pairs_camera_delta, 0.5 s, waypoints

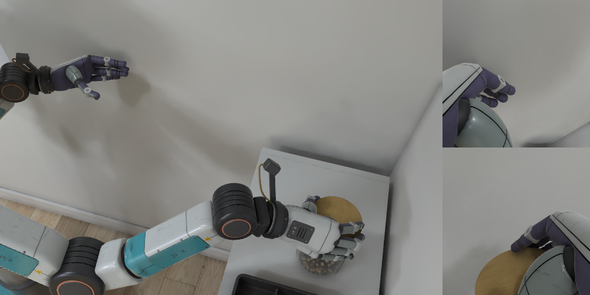R 220 131 838, 61 -5 79, 72 45 -53, 83, tips 20 -7 122, 23 86 123, 3 96 123, -12 97 120, -28 100 99. L -262 -159 1053, 90 39 -22, -44 69 -58, 93, tips 15 10 122, 21 -103 119, 4 -105 123, -13 -106 119, -28 -102 98. Camera 936, -1 -58 -81

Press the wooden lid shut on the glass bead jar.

R: position x=+2 y=+0 z=+2 rotation rx=-1.0 ry=-1.5 rz=+1.6 grip=-15 thumb thumb_x=-3 thumb_y=+30 thumb_z=+2 index index_x=-2 index_y=-18 index_z=-1 middle middle_x=+0 middle_y=-10 middle_z=+0 ring ring_x=-1 ring_y=-3 ring_z=+0 little little_x=+0 little_y=+1 little_z=-1 | L: position x=+3 y=+1 z=+1 rotation rx=+0.0 ry=-0.1 rz=+0.1
